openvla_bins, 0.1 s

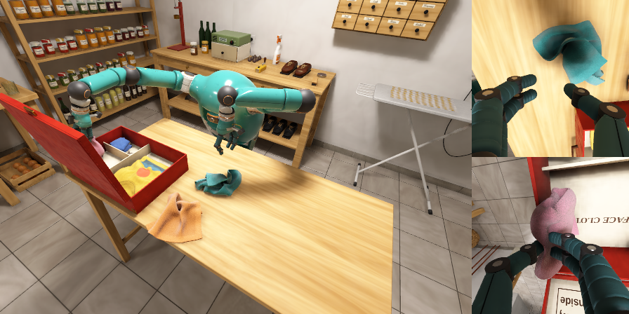R -671 -71 973, -31 78 55, 81 52 -27, 4, tips 0 -16 145, 12 5 147, -12 5 147. L -42 -35 931, -5 77 64, -65 46 -61, 37, tips 0 27 146, 12 -27 146, -12 -26 147. Base. Camera 714, 5 -78 -63

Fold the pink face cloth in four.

131 125 124 126 126 130 0 128 128 128 128 128 128 128 128 128 128 128 128 128 128 128 74 128 128 128 128 128 128 128 128 128 128 128 128
